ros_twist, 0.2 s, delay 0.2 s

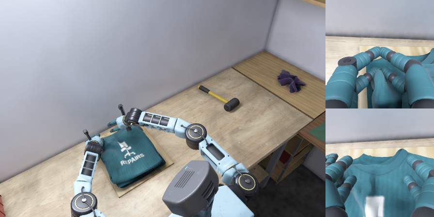R 754 -27 1043, 66 21 -72, 8 -97 -21, 81, tips 19 -49 131, 19 48 131, -19 48 131, -19 -48 131. L 782 115 984, 76 -20 -61, -10 -98 20, 0, tips 18 5 131, 19 -4 132, -19 -7 130, -19 9 130. Base. Camera -151 232 2049, 61 -37 -71, -56 -83 -5

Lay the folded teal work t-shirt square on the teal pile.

right_twist: {linear: {x: 0.000, y: 0.000, z: 0.000}, angular: {x: 0.00, y: 0.00, z: 0.00}}
right_gripper: {position: 0.081}
right_thumb: {thumb_x: 0.000, thumb_y: 0.000, thumb_z: 0.000}
right_index: {index_x: 0.000, index_y: 0.000, index_z: 0.000}
right_middle: {middle_x: 0.000, middle_y: 0.000, middle_z: 0.000}
right_ring: {ring_x: 0.000, ring_y: 0.000, ring_z: 0.000}
left_twist: {linear: {x: -0.042, y: -0.003, z: -0.008}, angular: {x: 0.03, y: 0.06, z: 0.01}}
left_gripper: {position: 0.000}
left_thumb: {thumb_x: 0.000, thumb_y: 0.000, thumb_z: 0.000}
left_index: {index_x: 0.000, index_y: 0.000, index_z: 0.000}
left_middle: {middle_x: 0.000, middle_y: 0.000, middle_z: 0.000}
left_ring: {ring_x: 0.000, ring_y: 0.000, ring_z: 0.000}
cmd_vel: {linear: {x: 0.000, y: 0.000}, angular: {z: 0.00}}
